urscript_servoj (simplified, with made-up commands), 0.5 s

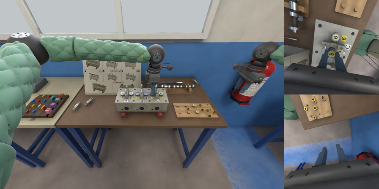R joints -38 104 36 110 99 -83 -61, 654 -563 151, 0 0 -100, 100 -1 0, 31. L joints 100 24 -97 110 -82 84 -6, 665 -67 139, 0 0 -100, -100 1 0, 22. Torso joints 561. Base. Head 0 39. Camera 147 -5 531, 77 0 -64, 0 -100 0
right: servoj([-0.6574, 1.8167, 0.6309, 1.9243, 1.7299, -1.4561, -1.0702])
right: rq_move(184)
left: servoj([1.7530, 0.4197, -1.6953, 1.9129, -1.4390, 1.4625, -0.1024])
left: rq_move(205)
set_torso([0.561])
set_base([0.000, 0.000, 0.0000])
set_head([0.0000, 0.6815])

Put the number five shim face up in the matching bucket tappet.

right: servoj([-0.6574, 1.8175, 0.6310, 1.9250, 1.7299, -1.4562, -1.0692])
left: servoj([1.7499, 0.4210, -1.6975, 1.9161, -1.4444, 1.4585, -0.0996])
left: rq_move(254)
